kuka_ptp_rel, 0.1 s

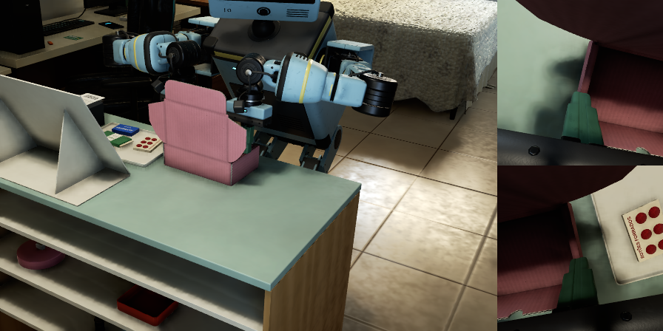R joints 132 22 -81 102 93 -100 80, 504 -60 82, 9 -1 -100, 0 -100 1, 0. L joints 135 37 -85 108 95 -97 69, 512 156 82, 9 1 -100, -2 -100 -2, 0. Torso joints 258. Base. Camera 1739 851 726, -78 -44 -44, -50 86 3

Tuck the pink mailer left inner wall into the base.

R: PTP_REL {A1 0.64, A2 2.17, A3 0.17, A4 1.86, A5 1.28, A6 -0.09, A7 -1.87}
L: PTP_REL {A1 0.08, A2 1.60, A3 0.69, A4 0.43, A5 0.54, A6 1.58, A7 -4.16}
